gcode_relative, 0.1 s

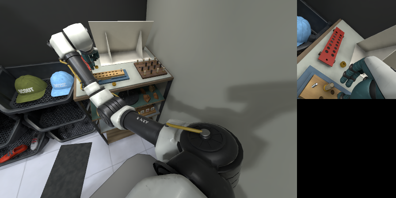R 688 -225 107, 3 -5 -100, 92 -39 5, 17, tips 15 31 124, 24 63 126, 7 63 125, -10 40 65, -21 39 59. Base. Head -46 45. Camera 111 -60 456, 40 -51 -76, -71 -70 9

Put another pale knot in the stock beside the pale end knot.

G91 G1 X-13.4 Y-20.3 Z-0.1 A0.2 B-0.1 C-0.9 S16.6
